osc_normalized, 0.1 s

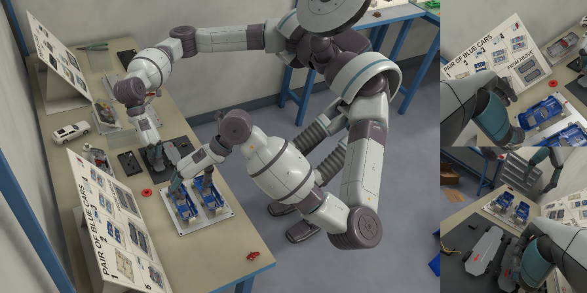R 794 -31 33, -4 3 -100, 2 100 3, 0, tips 25 48 133, 27 68 135, 9 55 85. L 757 242 143, 0 0 -100, -100 -1 0, 60, tips 21 -17 153, 34 -98 155, 10 -98 154. Base. Camera 1028 878 998, -35 -62 -70, -90 44 5

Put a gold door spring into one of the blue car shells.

[0.002, 0.003, -0.013, 0.000, 0.000, 0.000, 1.00, 0.000, 0.000, 0.000, 0.000, 0.000, 0.000, 0.000, 0.000, 0.000, 0.000, 0.000, 0.000, 0.000, 0.000, 0.000, -0.02, 0.000, 0.000, 0.000, 0.000, 0.000, 0.000, 0.000, 0.000, 0.000, 0.000, 0.000, 0.000]
